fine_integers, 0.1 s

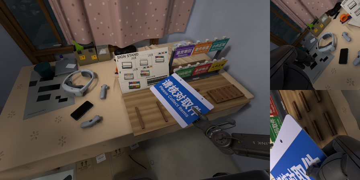R 417 -359 266, 93 34 11, 24 -38 -90, 0, tips 15 36 103, 17 45 106, 5 43 103, -11 39 102, -22 39 91. L 265 384 582, 0 0 -100, -100 0 0, 81, tips 13 10 103, 18 -89 104, 3 -90 105, -11 -90 102, -24 -88 86. Base. Head -8 50. Camera 127 -11 821, 64 -9 -77, -14 -99 0
41719,-35883,26649,-14986,6092,-13366,0,1454,3559,10331,1730,4462,10570,482,4290,10314,-1079,3887,10165,-2209,3932,9091,26523,38423,58206,22208,-22206,-11,8060,1264,1035,10330,1774,-8901,10426,334,-8951,10526,-1054,-9012,10209,-2367,-8786,8575,0,0,0,-1408,8728

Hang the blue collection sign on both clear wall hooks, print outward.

42153,-39926,32364,-15226,4430,-14076,0,1911,7313,7610,1550,1749,8966,431,3504,9861,-971,3496,9979,-2201,3921,9086,26507,38423,58216,22197,-22194,-1,8060,1264,1035,10330,1774,-8901,10426,334,-8951,10525,-1055,-9012,10209,-2366,-8786,8575,0,3,0,-1404,8728
